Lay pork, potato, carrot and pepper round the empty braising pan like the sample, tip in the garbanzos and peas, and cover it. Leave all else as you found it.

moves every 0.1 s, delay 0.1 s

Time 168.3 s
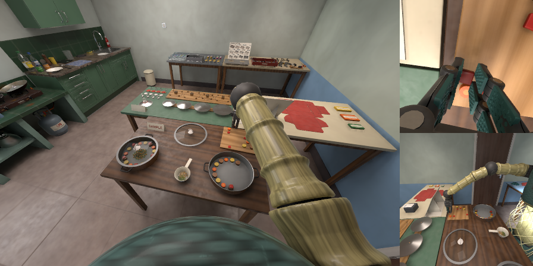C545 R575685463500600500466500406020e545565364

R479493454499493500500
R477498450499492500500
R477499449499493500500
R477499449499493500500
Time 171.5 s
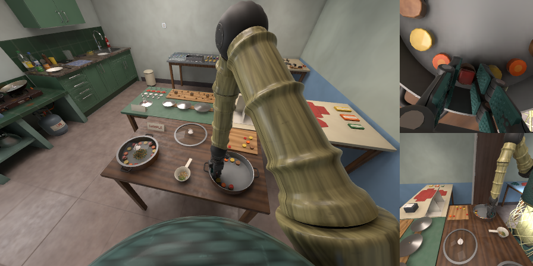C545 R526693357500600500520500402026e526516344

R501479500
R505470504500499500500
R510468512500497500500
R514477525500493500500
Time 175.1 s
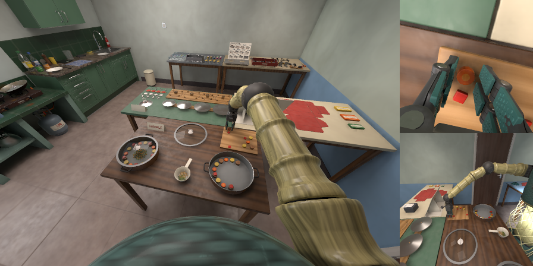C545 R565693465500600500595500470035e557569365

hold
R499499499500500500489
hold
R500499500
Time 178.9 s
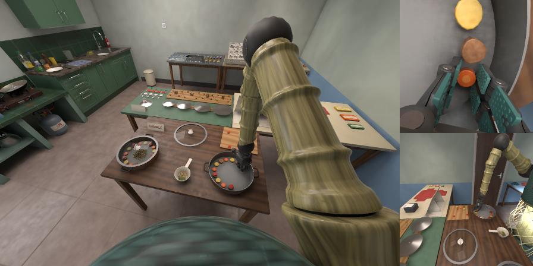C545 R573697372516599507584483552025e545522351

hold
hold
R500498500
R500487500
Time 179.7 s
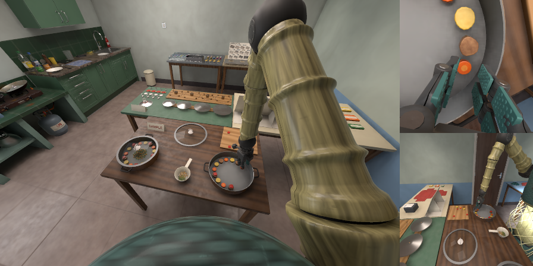C545 R572685372516599507584483552031e546513346

R508489531498497503500
R514501541498497504500
R516506546497496505507
R516507547498495505500
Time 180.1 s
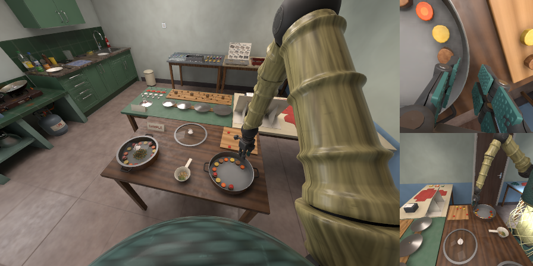C545 R576681387511599504582489556031e559509344

R516507547498496505500
R516507547498496505500
R516506545499496504500
R512505536499497503500
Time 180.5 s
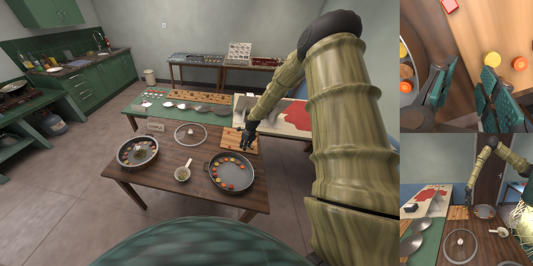C545 R583684408503600501579497562038e581519348

R508503525500498503500
R504501512
R500499503501499500500
R499500499
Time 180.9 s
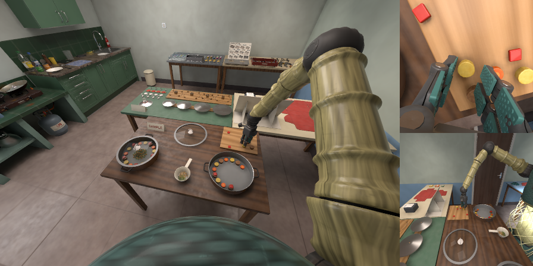C545 R587685417500600500577500564038e590527350

R499500500500500500500
hold
hold
R500509499
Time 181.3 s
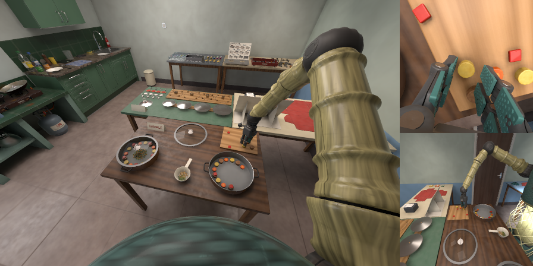C545 R587685417500600500577500564038e590527350

R500518500
R500520501
R500516501
R500509500
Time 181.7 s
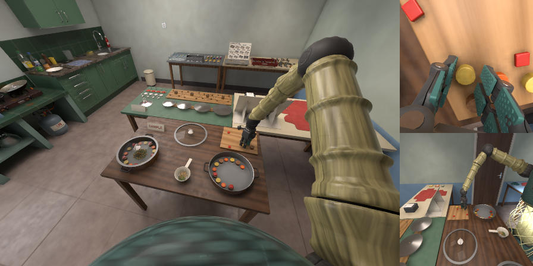C545 R587692417500600500577500564038e590532352

hold
R499499499
R499500499500500500489
hold
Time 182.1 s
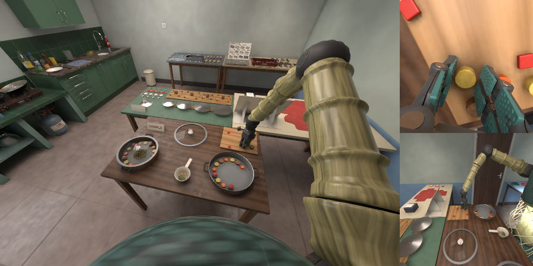C545 R587693417500600500577500564038e590534353

hold
R500500500500500500496
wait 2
R500486499
R499473498500501500500
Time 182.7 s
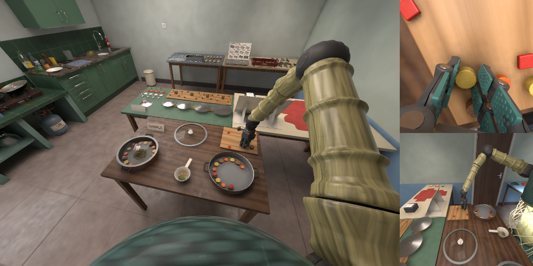C545 R587693417500600500577500564029e590534353

R497467491500503499500
R495469480500507498500
R491479469501511497500
R488491459501515496500
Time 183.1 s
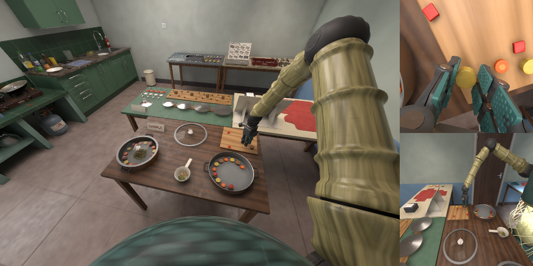C545 R585680411501600501582498558029e587522348

R487498453501517495500
R487499452501517495500
R488499452501517496500
R488499452500517496500
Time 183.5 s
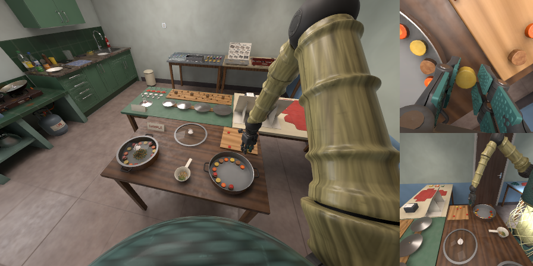C545 R580679391508600503593491535029e570511345

R488500453500517496500
R488502454501517496500
R489509458501516496500
R492518464500513496500
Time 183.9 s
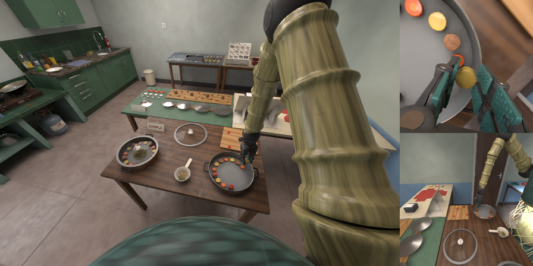C545 R575680370514599502598486510029e552506343

R497529477500508498500
R501534491
R504530497500501500500
R504521499
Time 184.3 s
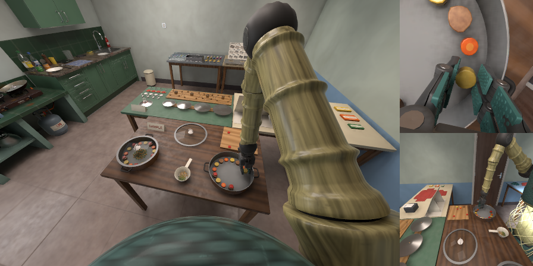C545 R574692362517599500599483499029e544516348

R502509499
R500502499500500500500
hold
hold
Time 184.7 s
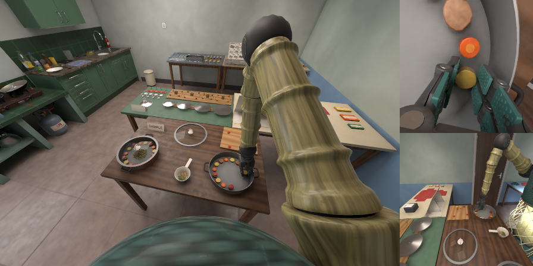C545 R575696362517598500598483499029e545522351

R500500500500500500510
R500500500500500500507
hold
hold
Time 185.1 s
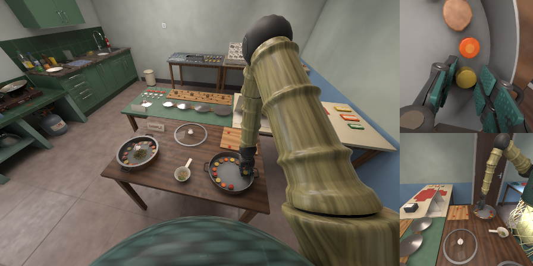C545 R575696362517599500599483499036e545521351

R500497500
R499487500
R498475501
R497466503
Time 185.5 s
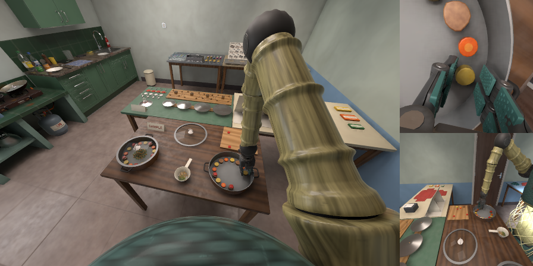C545 R575693361517599500599483499036e545519349

R498464507500501501500
R505475517500502502500
R513488529500503503500
R519499538500503503500
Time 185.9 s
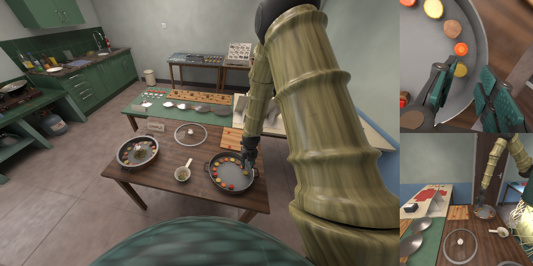C545 R576680368515599500599485497036e547507343

R522504542500504504503
R523506542500504504500
R523506543501504504500
R523506543501504504500
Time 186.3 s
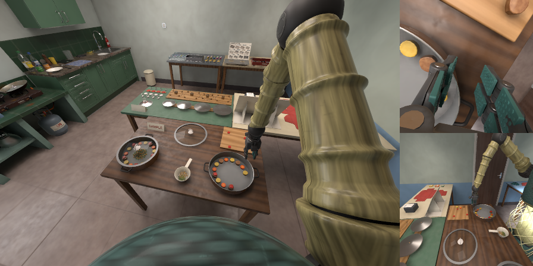C545 R586681386509600499599491491039e562511346

R523505543501504504500
R523506542501504504500
R522505540502504504500
R518504532501503503500
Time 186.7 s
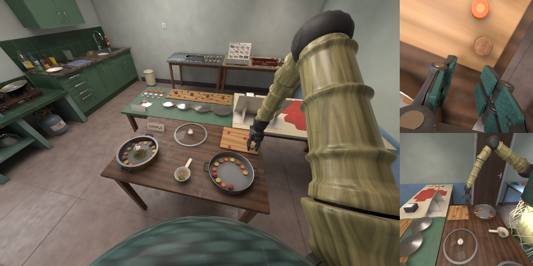C545 R596684405503600499599497485039e577519349

R512502522501502502500
R505501511
hold
hold
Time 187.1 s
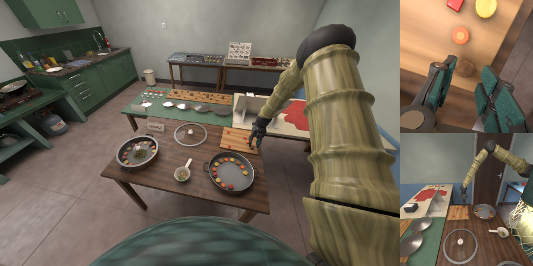C545 R600685413500600500598500482039e584526351

hold
R500509500
R500518500
R500520500
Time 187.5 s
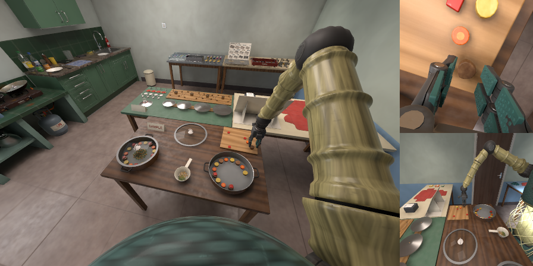C545 R601687413500600500598500482039e585527351

R499516500
R499509499
hold
hold
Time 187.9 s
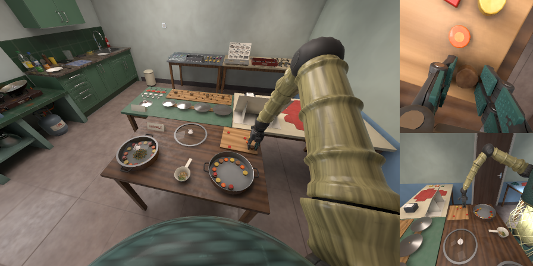C545 R600693413500600500598500482039e585532353

R500499500500500500488
hold
hold
hold
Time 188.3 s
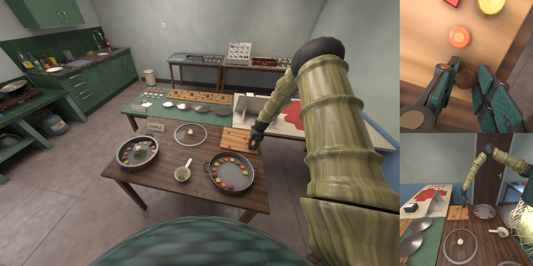C545 R601693413500600500598500482030e585532353

hold
hold
R500487500
R499474499
R495468492500501500500
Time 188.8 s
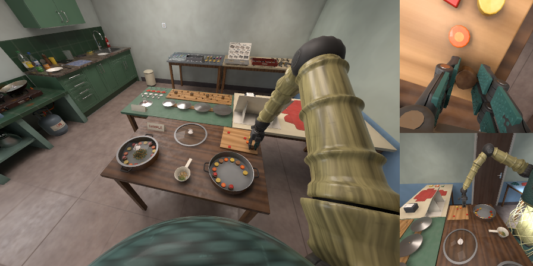C545 R601691413500600500598500482029e585531352

R491470483500502499500
R486479472499502497500
R481490462498503497500
R478497457498504497500
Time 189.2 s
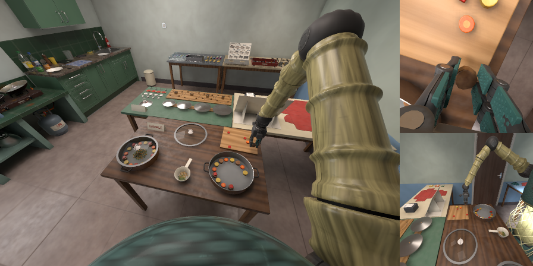C545 R597679406502600500598498480029e580518348

R477499456498504496500
R477499455498504496500
R477499455498504496500
R477500455498504497500
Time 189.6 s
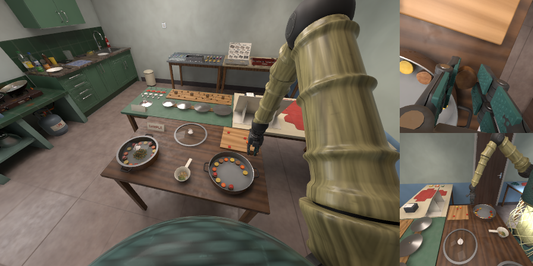C545 R587679387507600498596492474029e566510345

R478500456498503497500
R478500456498504497500
R478502456498504496500
R481510461499503497500
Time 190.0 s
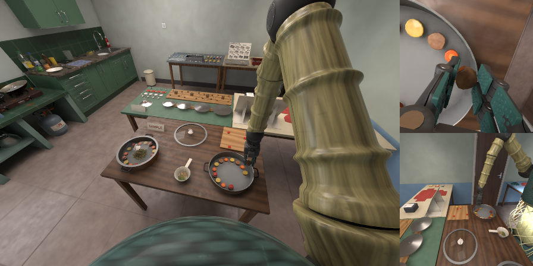C545 R578679367512599495594487469029e552506342

R486520469499502498500
R494529481499502499500
R500533491499501500500
R502528496499500500500
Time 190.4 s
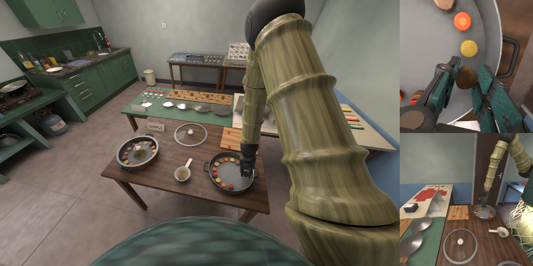C545 R572687353516599494592483465029e543512346

R503519498
R502509498
hold
hold
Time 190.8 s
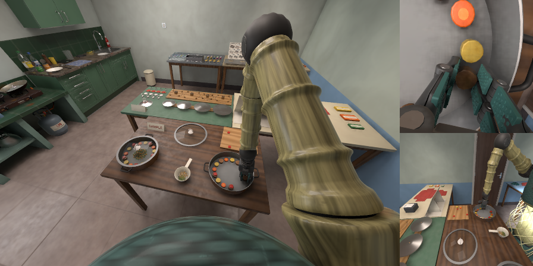C545 R573696352516598493592483466029e544521350

R500500500500500500506
hold
hold
hold
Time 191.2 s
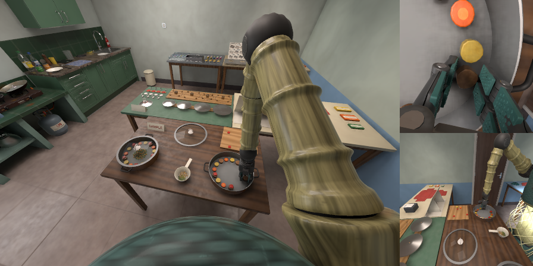C545 R573696352516599493592483466035e545521350

R499492500
R498479501
R498467504
R497462509500499500500
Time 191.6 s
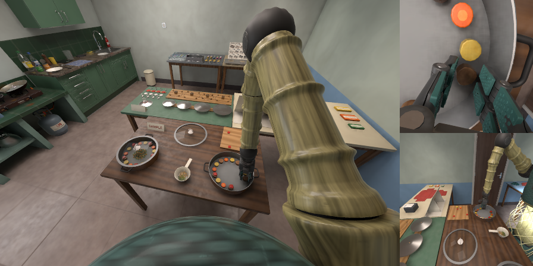C545 R573692352516599493592483466035e544517348

R501470521500498501500
R508485534500496502500
R515497544501494503500
R518503549501494504500
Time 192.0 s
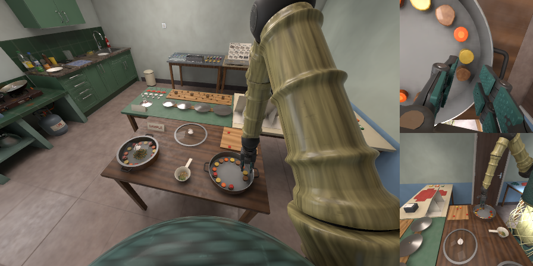C545 R574679362514599494594484469035e546506342

R518504550501494504500
R518504550501493503500
R517505551501493503500
R517506550502494503500
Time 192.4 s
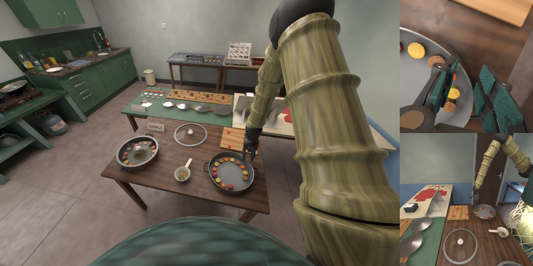C545 R581681383509599496597490478035e559511346

R518505550502494503500
R518504550502493503500
R517504550502493504500e526524509
R517505550502494504500e525526509
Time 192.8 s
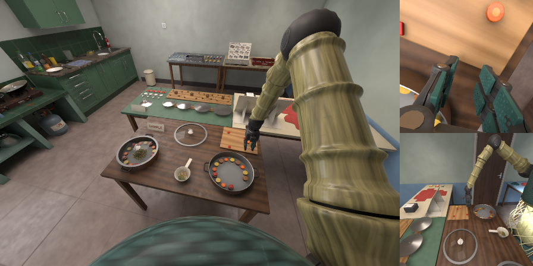C545 R589683406505600498599495488035e572520350

R515504544502494503500e523525508
R512503533501495502500e518520505
R506501520
R501500508
